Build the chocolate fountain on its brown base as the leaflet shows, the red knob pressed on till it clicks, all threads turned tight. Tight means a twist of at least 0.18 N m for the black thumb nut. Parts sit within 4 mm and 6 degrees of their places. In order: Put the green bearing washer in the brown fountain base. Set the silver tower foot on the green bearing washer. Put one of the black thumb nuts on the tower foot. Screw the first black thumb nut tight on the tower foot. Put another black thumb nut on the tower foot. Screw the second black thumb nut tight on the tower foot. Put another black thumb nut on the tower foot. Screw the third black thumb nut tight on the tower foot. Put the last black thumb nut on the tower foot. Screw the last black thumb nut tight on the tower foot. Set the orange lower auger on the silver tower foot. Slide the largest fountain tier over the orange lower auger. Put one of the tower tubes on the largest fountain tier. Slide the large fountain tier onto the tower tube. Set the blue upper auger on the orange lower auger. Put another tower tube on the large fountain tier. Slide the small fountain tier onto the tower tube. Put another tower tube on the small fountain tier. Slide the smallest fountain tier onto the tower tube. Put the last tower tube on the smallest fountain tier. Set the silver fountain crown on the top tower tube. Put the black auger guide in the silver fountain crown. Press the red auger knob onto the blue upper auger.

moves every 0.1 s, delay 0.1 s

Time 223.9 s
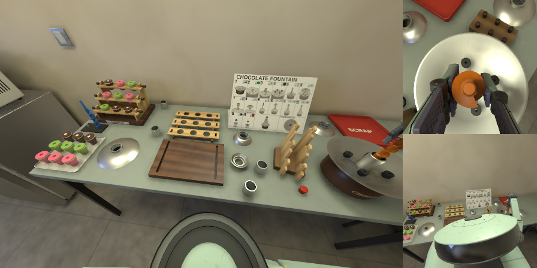C545 R657580322543587524546502411029e590563235

R500513500
R500511500
R500510500
R500510500
R500510500
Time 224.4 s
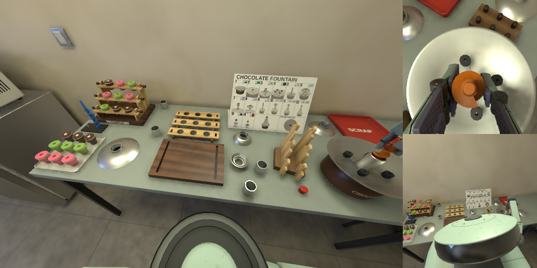C545 R657586322543587524546502411029e591567233

R500509500
R500508500
R500504500e501506500
hold
hold
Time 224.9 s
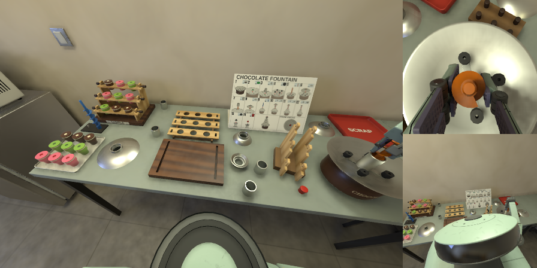C545 R657591322543587524546502411029e591570233

hold
R500500500500500500516
hold
hold
hold
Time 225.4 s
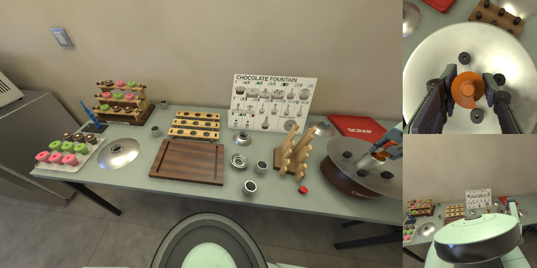C545 R657591322543587524546502411039e591570233

hold
hold
R499500500
R492497496
R484494492
R477490488
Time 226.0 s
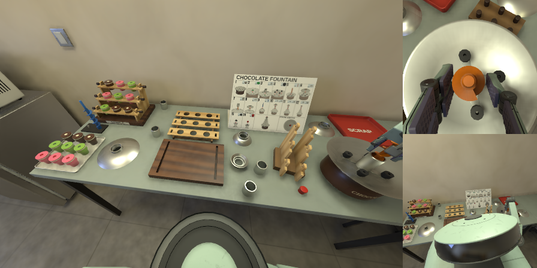C545 R656591321543587524546502411045e591570232

R473489487
R475490487
R480492490
R489496494
hold
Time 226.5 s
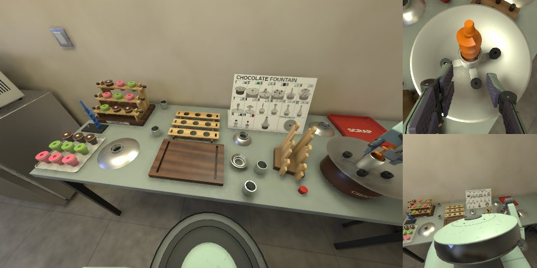C545 R643585315544587524546502411045e588569222

R500500500
hold
R498500501500500500525
R489501504
R478502508499500500500
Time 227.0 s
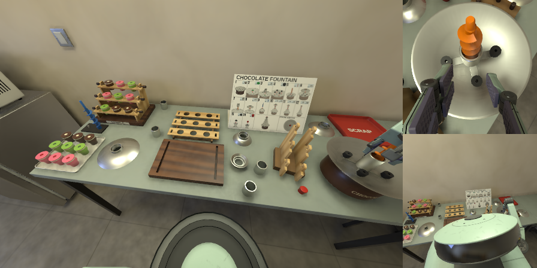C545 R642585315544587524546502411047e588569222

R465504512
R456505516499499501500e502503506
R451505517
R451505518499498501500
R450505517
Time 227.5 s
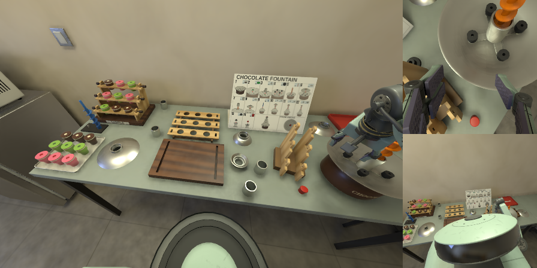C545 R623587321543587523546501411070e589568224

R450506516500499502500e500483510
R450506517500498502500e499478512
R450505516499498502500e501484518
R448506516499498502500e502488523
R449506515499498502500e498477521
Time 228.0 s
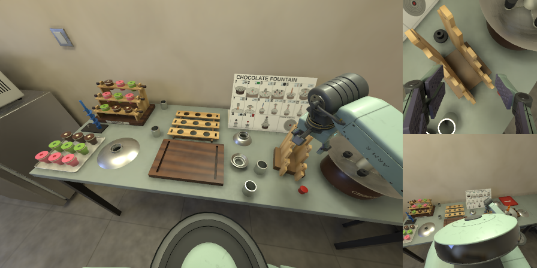C545 R592590331541588524549500413070e589561231

R450506514499498502500e497476523
R450506514499498502500e499484528
R448506514499498503500
R449506512499498503500
R449506511499498502500
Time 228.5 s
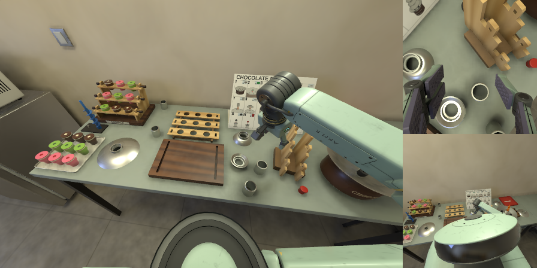C545 R564594338537590523552500415070e588551246

R448506511499498502500
R447507510499498502500
R447507509499498503500
R447507509499498503500e487496545
R447507508499498503500e486504549
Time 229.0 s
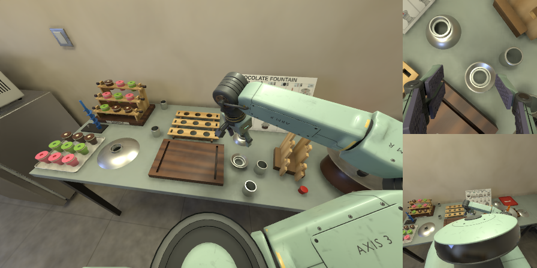C545 R535597343533592523555500417070e584545268

R448507507498498503500e482503548
R448507507498498503500
R447507506499498503500
R446507505499498503500
R447507505498498503500
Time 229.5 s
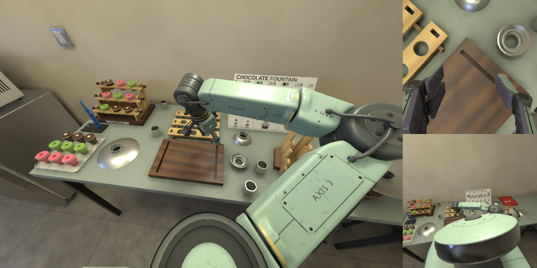C545 R507601347529593521558501418070e572544293

R447507505498497503500
R448507505498498503500
R447507504498498504500
R446507504498498504500
R447507503498498504500
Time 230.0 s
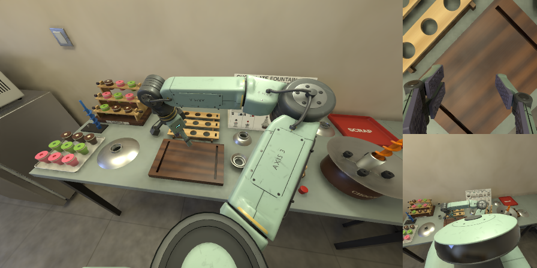C545 R477605349523596518561500421070e553543314

R448507503498498504500
R447507503498498504500
R446507504498498504500
R447507504498498504500
R447507503497498504500
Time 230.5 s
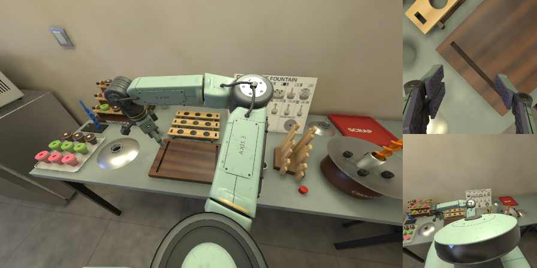C545 R451608351517597514563500422070e530546327

R448507503497498504500
R448507503498498504500
R447507504498498504500
R447506504498498504500
R447506504498499504500
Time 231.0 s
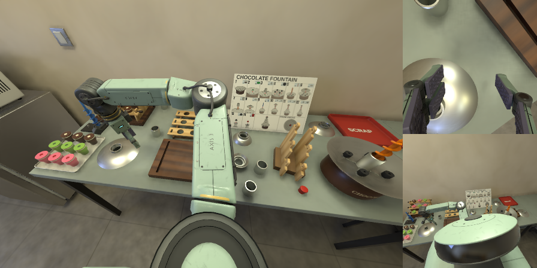C545 R419612352510599509566500425070e505551334

R450506503498499504500
R455506503499499503500e461506496
R465505503499499502500
R476502503500499502500
R488501502
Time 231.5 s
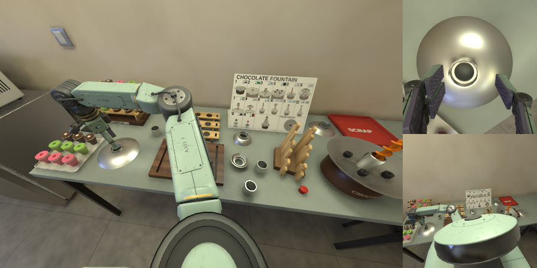C545 R396615353506600505567499426070e482556333

hold
hold
hold
hold
R500508501
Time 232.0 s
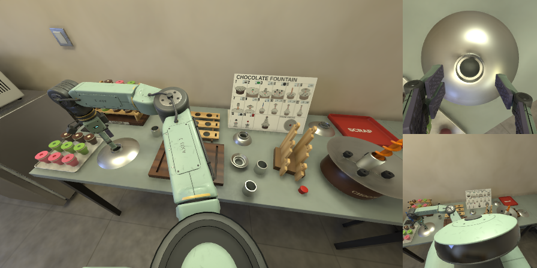C545 R394616354505600505567501426070e479557333

R500517502499500500500
R501522502
R501520501
R501516500
R500511500
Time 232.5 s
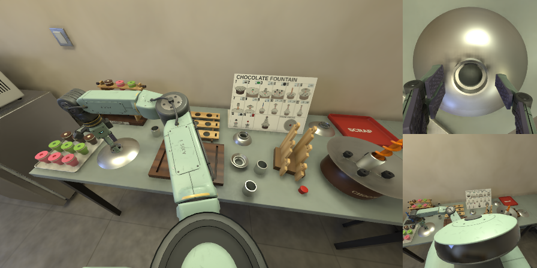C545 R394624354505600504567500426070e480561334

R500506500
hold
hold
R500500500500500500475
hold
hold
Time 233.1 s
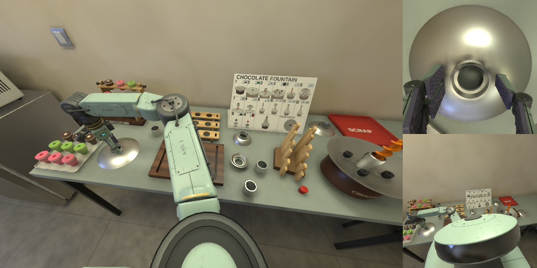C545 R394627354505600505567500426069e480562334

hold
hold
hold
hold
hold
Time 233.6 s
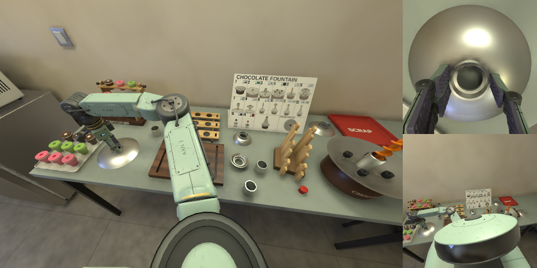C545 R394627354505600505567500426053e480562334

hold
hold
R500490500
R501480500
R506475500500499500500
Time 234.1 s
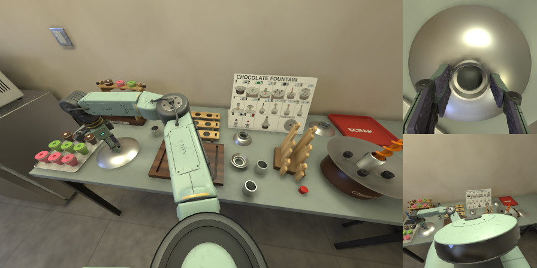C545 R394624354505600504567500426053e480562334

R514476500500497500500
R526475500500496500500
R536473499500496500500
R543472499500497500500
R545474499
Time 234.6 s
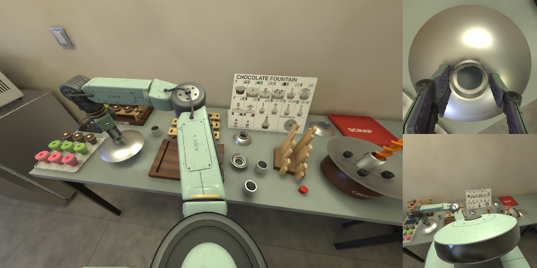C545 R407611354504600506571501430053e491554334

R547476500500499499500
R548477500500497499500
R545478500500492499500
R540481500499489499500
R532486501499490500500
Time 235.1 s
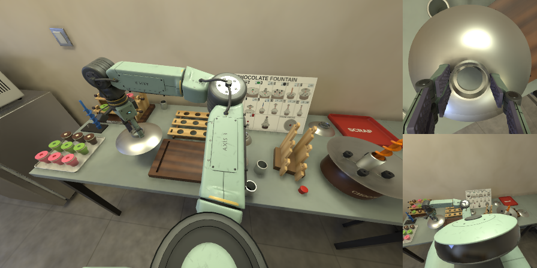C545 R432598354504600507577501437053e515547331

R522490501499493500500
R511494500
hold
R500499500
hold
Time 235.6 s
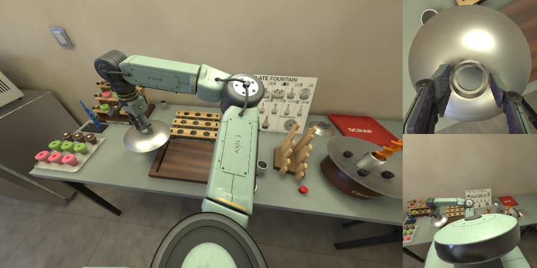C545 R440595354504600506582500443053e525546329

hold
B500498500
B499495500
B498491500
B498487500
